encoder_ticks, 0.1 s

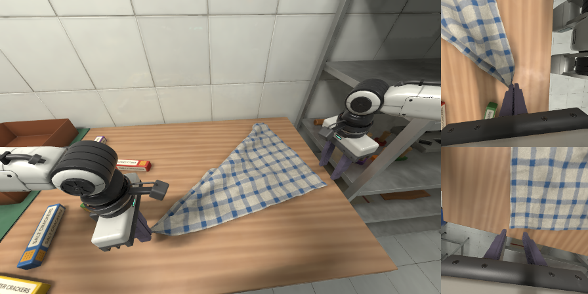R joints 115 63 -124 103 89 -81 -59, 454 -397 84, 3 -17 -98, 99 12 1, 45. L joints 99 46 -106 132 88 -79 1, 320 162 62, 0 0 -100, -100 -10 0, 2. Torso joints 345. Base. Head -6 43. Camera 152 -9 499, 73 -8 -68, -11 -99 0
3354,2762,642,3219,3065,1125,1372,45,3176,2576,839,3553,3053,1151,2056,2,345,0,0,2048,1979,2537

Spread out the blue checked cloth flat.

3353,2766,642,3224,3066,1119,1372,45,3176,2576,839,3553,3053,1151,2058,0,345,0,0,2048,1979,2537
